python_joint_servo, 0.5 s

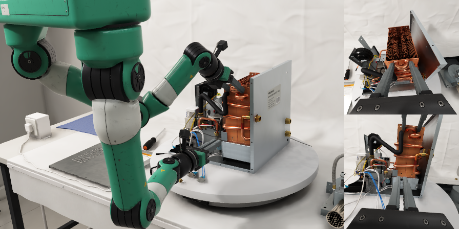R joints -32 -2 94 -83 -19 -97, 459 -9 198, 98 22 0, 22 -98 0, 7. L joints -35 49 87 143 92 31, 552 -8 358, 80 18 -58, 22 -98 0, 42. Torso joints 291. Base. Camera -396 -876 689, 59 75 -30, 77 -63 -6
right.servo_j([-0.556, -0.026, 1.636, -1.453, -0.339, -1.693])
right.gripper.move(0.007)
left.servo_j([-0.609, 0.854, 1.519, 2.495, 1.601, 0.541])
left.gripper.move(0.042)
torso.move(0.291)
base.move(0.000, 0.000, 0.000)

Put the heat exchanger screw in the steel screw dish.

right.servo_j([-0.545, -0.043, 1.657, -1.451, -0.337, -1.698])
right.gripper.move(0.004)
left.servo_j([-0.608, 0.856, 1.514, 2.497, 1.599, 0.542])
left.gripper.move(0.064)
